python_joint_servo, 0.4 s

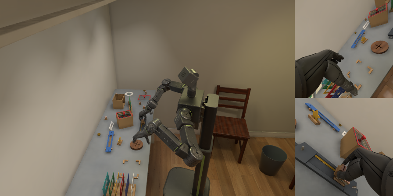R joints 83 35 -104 117 38 -67 83, 484 -48 933, 0 1 -100, 97 24 0, 9, tips 13 23 105, 13 53 105, 5 37 62, -8 34 54, -17 33 49. L joints -65 59 94 137 89 -81 17, 302 422 1128, 0 0 -100, -100 0 0, 81, tips 13 10 103, 18 -89 104, 3 -90 105, -11 -90 102, -24 -88 86. Torso joints 765. Base. Camera -102 1385 2079, 30 -81 -50, -94 -34 -2
right.servo_j([1.447, 0.612, -1.820, 2.040, 0.664, -1.169, 1.443])
right.gripper.move(0.009)
right.move_thumb(0.013, 0.023, 0.105)
right.move_index(0.013, 0.053, 0.105)
right.move_middle(0.005, 0.037, 0.062)
right.move_ring(-0.008, 0.034, 0.054)
right.move_little(-0.017, 0.033, 0.049)
left.servo_j([-1.128, 1.033, 1.633, 2.397, 1.559, -1.419, 0.293])
left.gripper.move(0.081)
left.move_thumb(0.013, 0.010, 0.103)
left.move_index(0.018, -0.089, 0.104)
left.move_middle(0.003, -0.090, 0.105)
left.move_ring(-0.011, -0.090, 0.102)
left.move_little(-0.024, -0.088, 0.086)
torso.move(0.765)
base.move(0.000, 0.000, 0.000)

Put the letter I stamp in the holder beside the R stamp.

right.servo_j([1.400, 0.596, -1.861, 1.991, 0.593, -1.122, 1.470])
right.gripper.move(0.006)
right.move_thumb(0.013, 0.025, 0.104)
right.move_index(0.013, 0.051, 0.105)
right.move_ring(-0.008, 0.034, 0.053)
left.servo_j([-1.127, 1.033, 1.634, 2.397, 1.560, -1.420, 0.293])
